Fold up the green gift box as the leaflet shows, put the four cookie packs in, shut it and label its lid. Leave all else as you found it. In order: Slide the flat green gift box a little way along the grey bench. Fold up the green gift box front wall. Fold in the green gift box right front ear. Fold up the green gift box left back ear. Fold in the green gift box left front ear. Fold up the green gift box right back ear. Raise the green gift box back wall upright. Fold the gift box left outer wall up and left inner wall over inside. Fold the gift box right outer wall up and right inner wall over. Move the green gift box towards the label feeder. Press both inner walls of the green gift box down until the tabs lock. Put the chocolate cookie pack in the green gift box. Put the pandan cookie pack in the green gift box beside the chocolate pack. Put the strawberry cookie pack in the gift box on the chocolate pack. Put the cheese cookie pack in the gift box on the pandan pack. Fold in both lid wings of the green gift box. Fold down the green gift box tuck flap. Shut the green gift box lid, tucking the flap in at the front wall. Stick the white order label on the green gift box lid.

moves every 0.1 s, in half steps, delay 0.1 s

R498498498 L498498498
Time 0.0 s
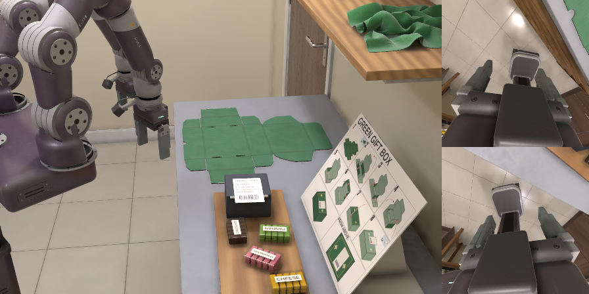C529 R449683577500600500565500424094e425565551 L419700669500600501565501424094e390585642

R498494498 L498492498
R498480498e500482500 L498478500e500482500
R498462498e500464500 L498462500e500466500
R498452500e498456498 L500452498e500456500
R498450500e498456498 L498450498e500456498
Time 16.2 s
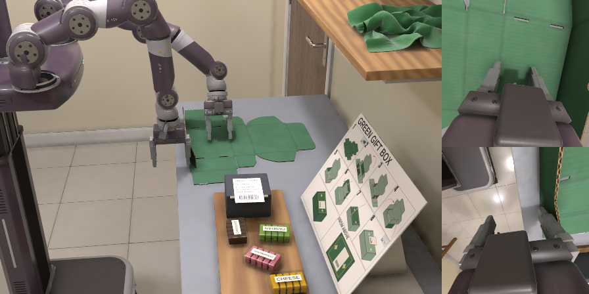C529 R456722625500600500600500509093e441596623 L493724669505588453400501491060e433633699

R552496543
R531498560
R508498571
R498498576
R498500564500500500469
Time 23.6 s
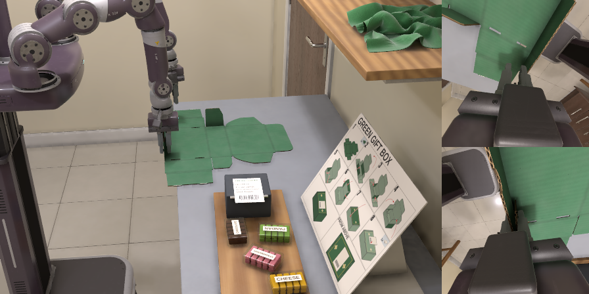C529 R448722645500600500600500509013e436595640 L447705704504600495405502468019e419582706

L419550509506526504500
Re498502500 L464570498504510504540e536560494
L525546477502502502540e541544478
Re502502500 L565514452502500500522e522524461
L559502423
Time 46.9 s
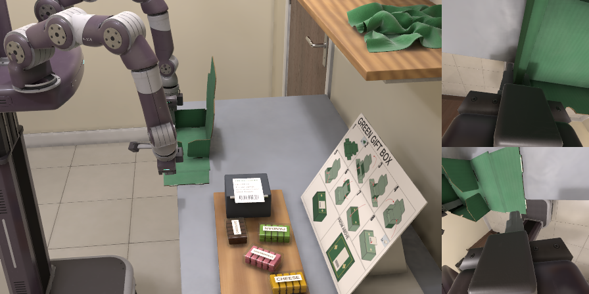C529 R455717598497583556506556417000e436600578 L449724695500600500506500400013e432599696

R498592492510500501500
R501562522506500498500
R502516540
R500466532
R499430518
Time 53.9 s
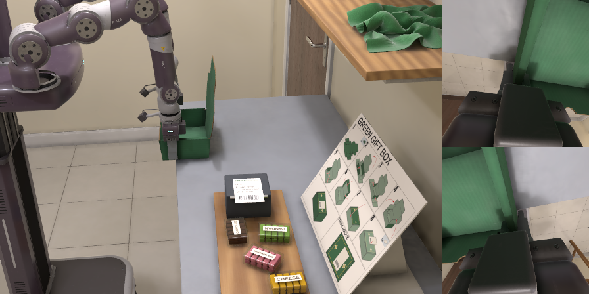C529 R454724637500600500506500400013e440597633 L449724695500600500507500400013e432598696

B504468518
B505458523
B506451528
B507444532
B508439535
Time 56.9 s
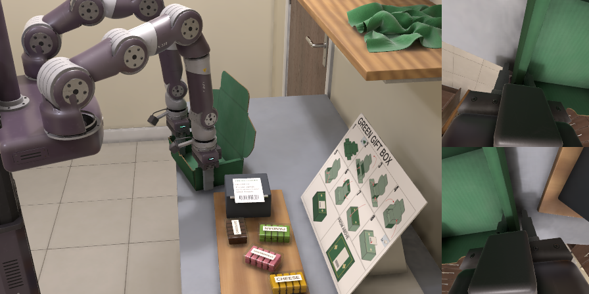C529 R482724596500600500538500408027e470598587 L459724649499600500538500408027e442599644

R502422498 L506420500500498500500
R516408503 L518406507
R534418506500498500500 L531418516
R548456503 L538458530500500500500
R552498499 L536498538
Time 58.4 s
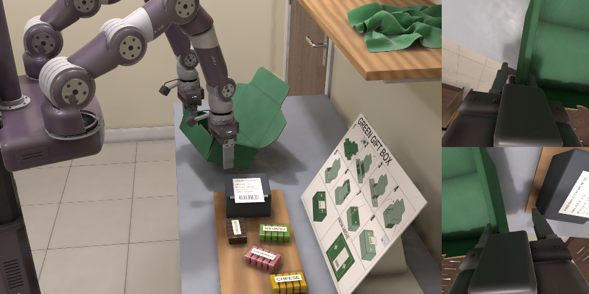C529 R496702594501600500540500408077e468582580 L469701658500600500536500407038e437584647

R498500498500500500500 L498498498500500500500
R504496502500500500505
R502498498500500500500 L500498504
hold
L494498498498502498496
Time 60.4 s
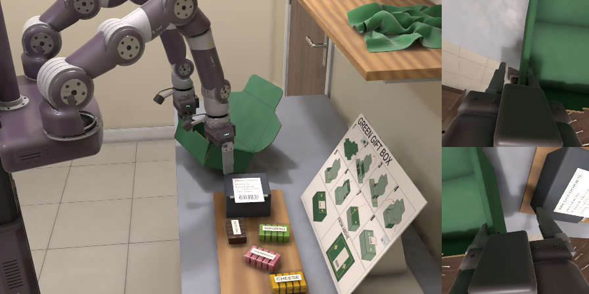C529 R495705593505600494543493410094e468583581 L466709656501600500535500406041e438588647

R490498501508502502496
hold
R494500500504502502496
hold
R496502500502500500500
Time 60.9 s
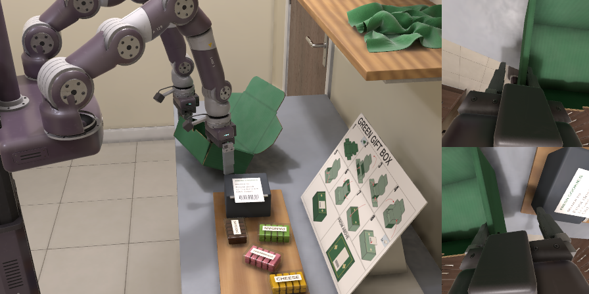C529 R494705593503600497542496409088e468583580 L465709656500600500535500406041e438587647

R496500500502500500506 L500500496500498500500
R496498500 L505500482500494500500
R498496500 L507498474500494500469
L505498482500496500500
hold
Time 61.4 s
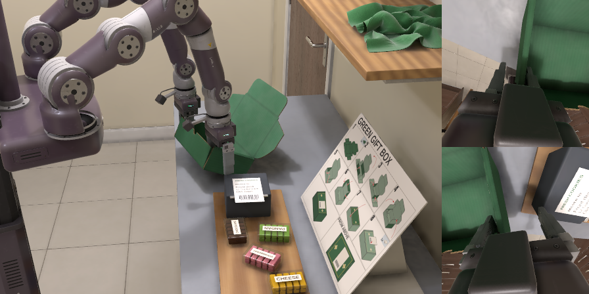C529 R494705593503600498542497409094e468583580 L466709652500600500538500408027e438587645

L498498500500500500494
R491498512502502500500 L496498500
R478500537506506504500
R471506548508506506460
R478514529506504504460
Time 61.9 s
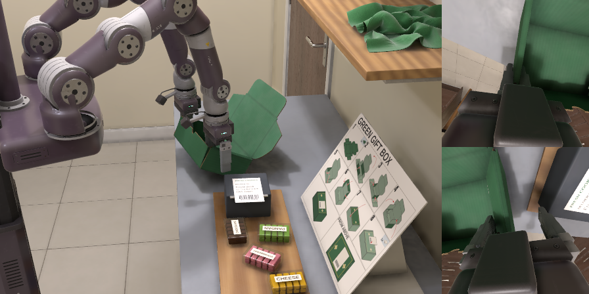C529 R490705599500600501539501408086e467583583 L466709652500600500539500408013e438587644

R484520505502502502460 L496504498
R482524491500500500484 L488514495
R479528489 L482524493
R478532491 L480532493
R480532495 L482534493
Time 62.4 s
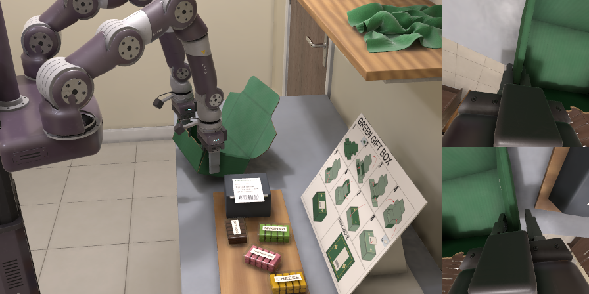C529 R486712599500600502538502408040e467587585 L464712651501600501538500408014e439588644

R484530495 L484534495
R488526495 L486532495
R490522495 L490526495
R492518498 L490522497500500504526
hold
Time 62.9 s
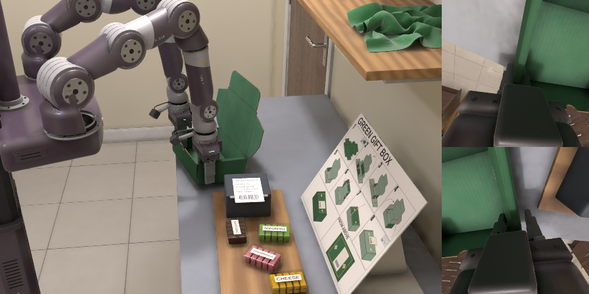C529 R483720597500600502538502408040e469593587 L461720650501600501538500408018e441594644

R498500500
R498498498
hold
hold
hold
hold
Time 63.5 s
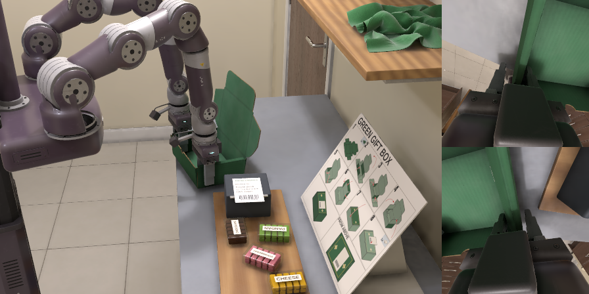C529 R482720597500600502538502408040e469594587 L461721650499600500538501408040e441596644

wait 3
R500498498
hold
hold
R498500498500500500460 L498498498500500498460
hold
R498498498 L498498500500500500500
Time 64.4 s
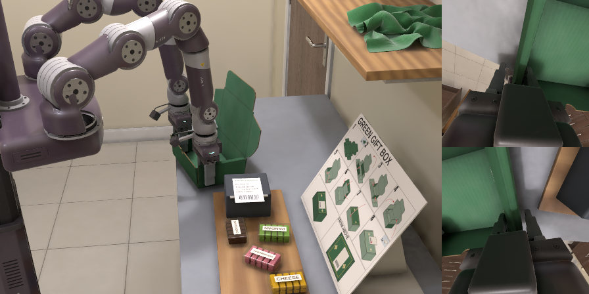C529 R483720597499600502538502408015e469594587 L461721650500600500538500408020e441596644

L498500500
hold
hold
hold
R498502502 L498506498
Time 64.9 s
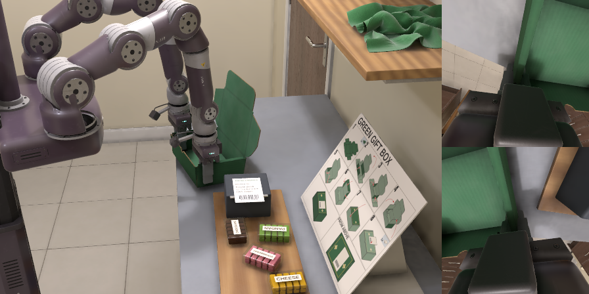C529 R483720597500600501538501408013e469594587 L461721650500600500538500408013e441596645

R498508502 L498512498
R498512502 L498516498
R498516502 L498518498
R502516502 L500518498
R502520502 L500522498
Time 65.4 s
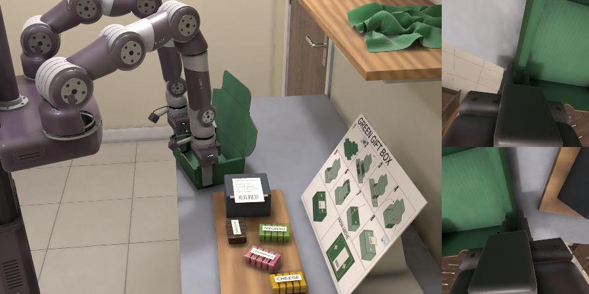C529 R482722597502600502538501408013e469596587 L461722650502600501538500408013e442598645

hold
hold
R502512502
R502502504502500504519
R504500508506500498500
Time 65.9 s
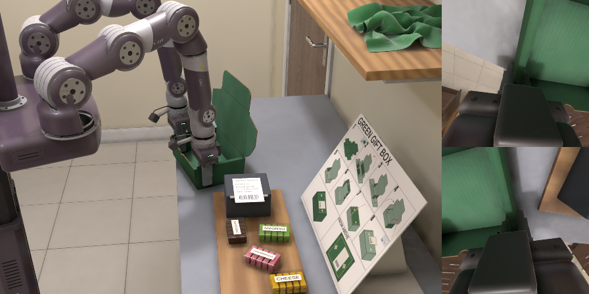C529 R482722597501600502538501408013e469597587 L460723650501600501538500408013e442598645

R510496509511500491500 L500522500
R510494503511498487500
R506494500511498487500
R500496498513498485500
R498498496511500485500
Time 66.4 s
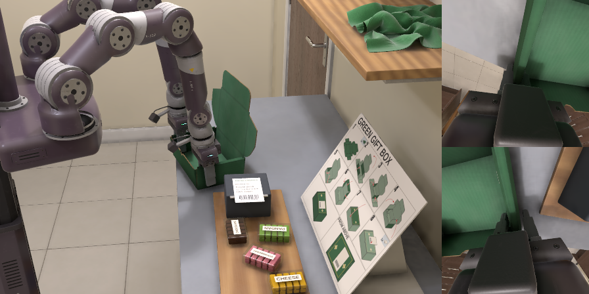C529 R484721598511599509539504408032e459598579 L460723650500600501538500408013e442598645

R504498498509500482500
R520500507508500472500
R533500512506502462500
R539500514506504464500
R539498516508502468500
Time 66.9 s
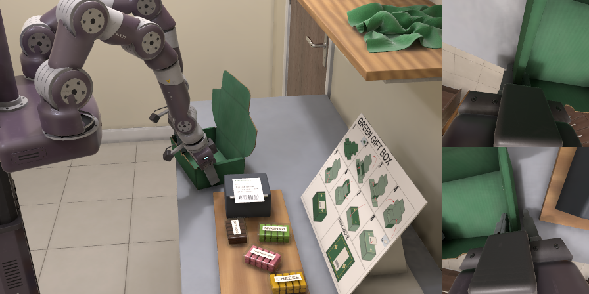C529 R489720600536592517540502408032e446604573 L460723650500600500538500408013e442598645

R539500516510502473500e494526502
R535500516509500478468e504520506 Le506518500
R522500509505500488500
hold
hold
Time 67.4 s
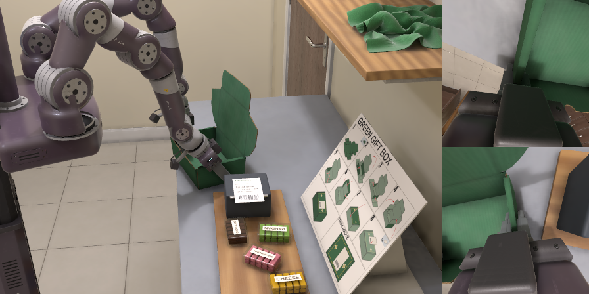C529 R497720603552582522539500408013e446609573 L461723650500600501539500408013e442598645

hold
hold
hold
R502508502502500500506
R502514500
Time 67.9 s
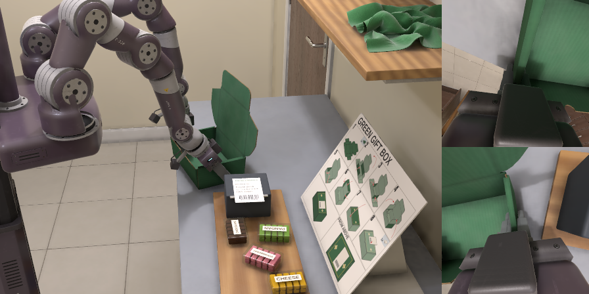C529 R497720603552582522539500408013e446609573 L461723650501600501539500408013e442598645

R502520498500500500500e510514507
R502526498e513516511
R500530498500500502506e512520509
R500530498e510522507
R500528498
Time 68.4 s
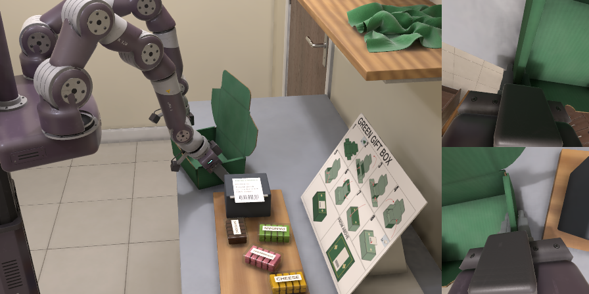C529 R497722603552582522539500408014e448610575 L461723650501600501539500408013e442599645

hold
hold
R502526498
R502530498
R502532500
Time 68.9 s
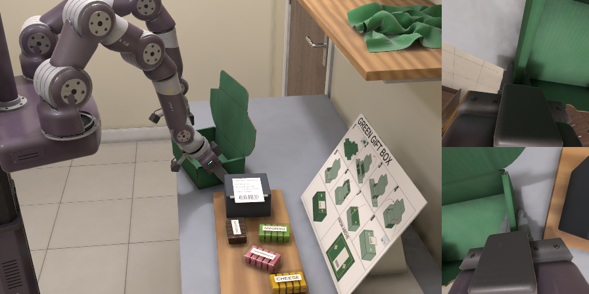C529 R497722603552583522539500408014e449610575 L461723650501600501539500408013e442599645

R502534500
hold
R504534498
hold
hold
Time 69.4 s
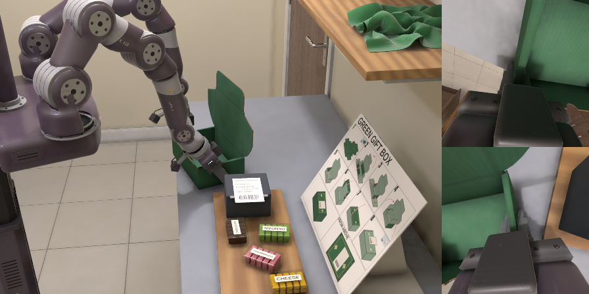C529 R497723603551583521539500408014e449610575 L461723650501600501539500408013e442599645

R504532498502500494490 L500516498
R504520498 L500510498
R504510498 L500500500500500498519
R504508500 L506492502505500476500
L512482505513500453500
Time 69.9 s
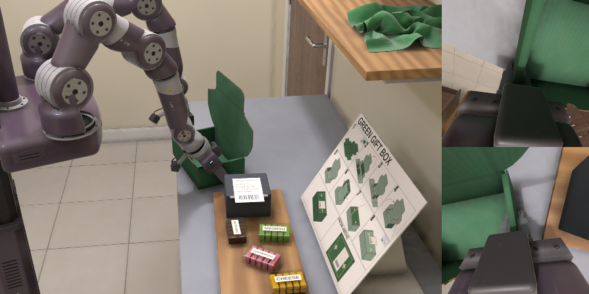C529 R497723603550584521539500408013e448609575 L461723650504600501539500408032e441597645

R500508498 L520482509519500451500
L531490514520500459500
L539496516518498467500
L539498516516498471500
L539500516514500473500
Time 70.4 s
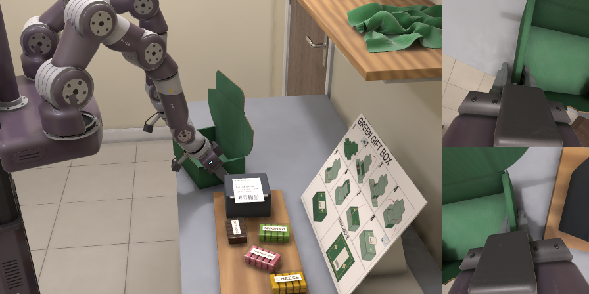C529 R497723603551583522539500408013e449609575 L468720653539591515539499408032e440598642

L533500514511500477468
L522500507507500486500
hold
hold
hold
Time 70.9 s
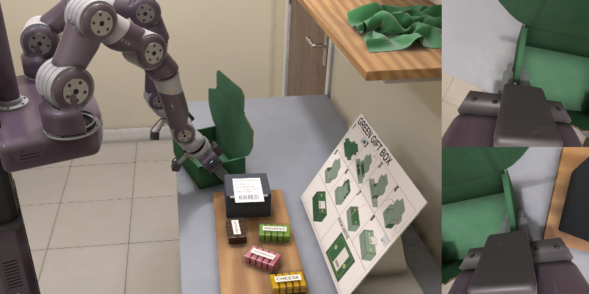C529 R497723603551583521539500408013e448609575 L475720656552582522539500408013e441603642

hold
L500508500500500498506
L500514500
L500520500
L498526500500500500506
L498526500
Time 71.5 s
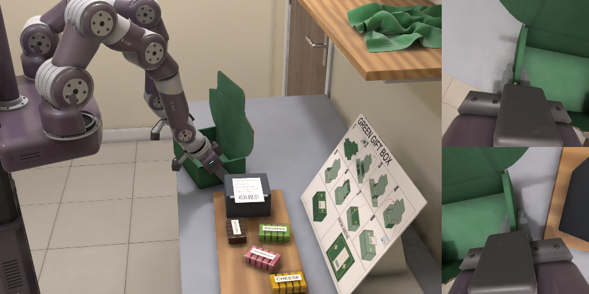C529 R497723603550584521539500408013e449609575 L475721656553582522539500408014e441604642

L498528500
L500530502
L500534502
hold
R502502502500500500500 L502502502500500500500
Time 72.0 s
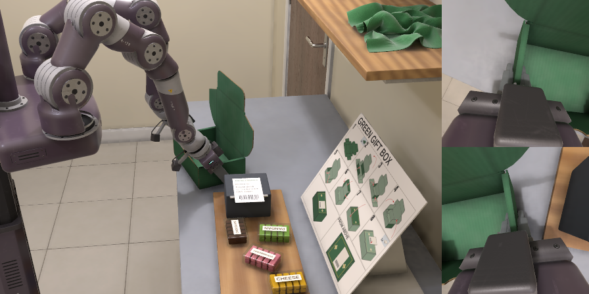C529 R497723603550584521538500408013e449609576 L475722656551583521539500408014e441605642

hold
hold
hold
hold
R498500498500500500521 L500500498500500498520
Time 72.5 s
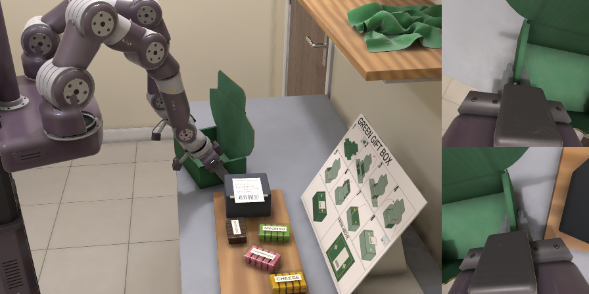C529 R498723603550584521538500408013e449609575 L475722656550584521539500408014e441604642

R498498498 L500496498
R494492498 L496492498
R492488496 L492488498502500498500
R492490496 L492490496
hold
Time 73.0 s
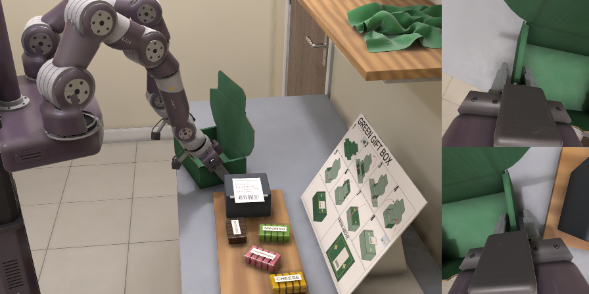C529 R497721603550584521538500408034e448607575 L475721656550584521539500408034e441603642

R498498500 L498498500
hold
hold
hold
R498500500
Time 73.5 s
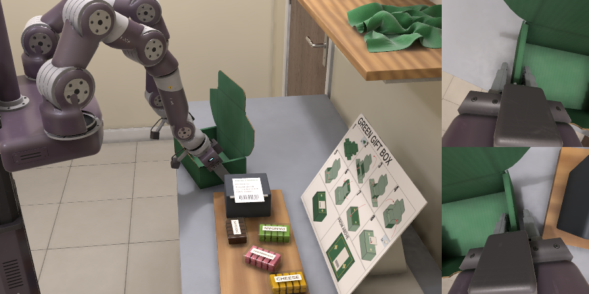C529 R497721603550584521538500408034e448607575 L474720656551583522539500408034e441602642

hold
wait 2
R486464495 L484466493498500502500
R477428491500498502500 L473432488496500504500
R477420487505496510500 L472422492492502506500
R487424485511496519500 L478426501486504507500
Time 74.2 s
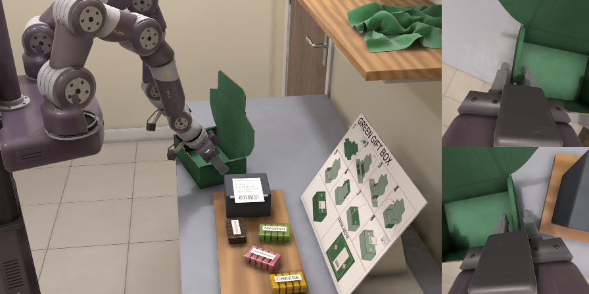C529 R494711602548585522540501408034e446599573 L471711654549585519539498408034e439595641

R497446484503496524500 L490448505485504515500
R507472484488500527500 L497472510488502527500
R513488487480502529500 L501486512490500535500
R513490489476500535500 L501488514490500541500
R513486487470500542500 L501486514485500549500
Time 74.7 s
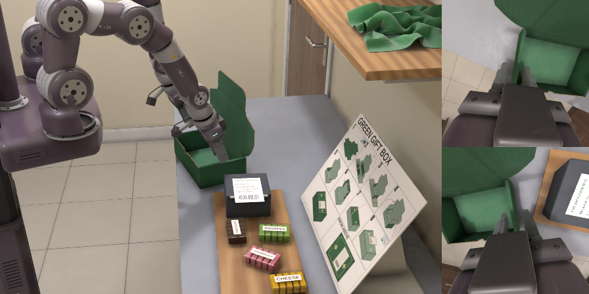C529 R494701599526595517539506408034e444590566 L469701657529595508538496408034e432580645

R514484469472500540529 L497472520487510549500
R522488431485500523500 L492450530494538530500
R526492401496490508539 L488434539499560512500
R519494387498466500500 L484426541500568504500
R513498383496442498500 L490432541500570502500
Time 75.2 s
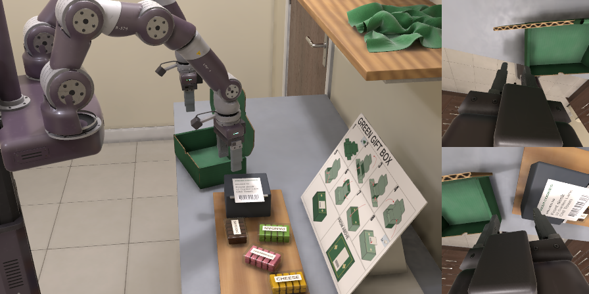C529 R501698579503600503549501413073e455589560 L468687667501600500501500400034e429573651

R509502384494424500500 L506454538500570502500
R509506386494414500500 L520470535500568502500
R509506386494410500500 L524474535500568500500
R505504384496410500500 L522472533500568498500
R503504382496408500500e564462440 L520470531502568498500e500504506
